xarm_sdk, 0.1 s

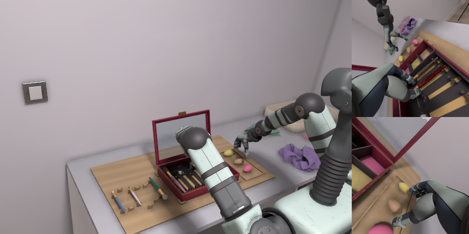R 567 -242 928, -1 0 -100, 98 -18 -1, 72, tips 13 -3 105, 18 81 105, 3 81 105, -10 83 102. L 570 2 929, 5 0 -100, -18 98 -1, 9, tips 13 -24 105, 13 -55 106, 5 -37 58, -8 -34 54. Base. Camera -226 695 1670, 74 -51 -45, -53 -84 8
right.set_servo_cartesian([566.6, -242.3, 928.4, -179.7, 0.1, 79.7])
right.set_gripper_position(758)
right.move_thumb(12.5, -3.2, 104.5)
right.move_index(17.7, 81.3, 105.1)
right.move_middle(3.4, 81.4, 105.2)
right.move_ring(-10.4, 82.6, 102.2)
left.set_servo_cartesian([569.5, 1.9, 928.7, -179.6, 2.7, -169.8])
left.set_gripper_position(95)
left.move_thumb(12.6, -24.2, 104.9)
left.move_index(12.6, -54.6, 105.7)
left.move_middle(5.4, -37.0, 57.9)
left.move_ring(-8.2, -33.6, 53.8)
base.move(0.0, 0.0, 0.0)

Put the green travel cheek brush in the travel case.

right.set_servo_cartesian([566.3, -241.9, 928.7, -179.7, 0.2, 79.7])
right.set_gripper_position(761)
right.move_thumb(12.6, -3.5, 104.5)
right.move_index(17.6, 82.2, 104.8)
right.move_middle(3.4, 81.5, 105.2)
right.move_ring(-10.5, 82.2, 102.3)
left.set_servo_cartesian([569.6, 27.3, 935.0, -179.2, 1.6, -150.8])
left.set_gripper_position(93)
left.move_thumb(12.7, -23.9, 104.9)
left.move_index(12.4, -54.5, 105.7)
left.move_middle(5.4, -36.4, 59.4)
left.move_ring(-8.2, -33.6, 54.2)
base.move(0.1, -0.1, 0.0)
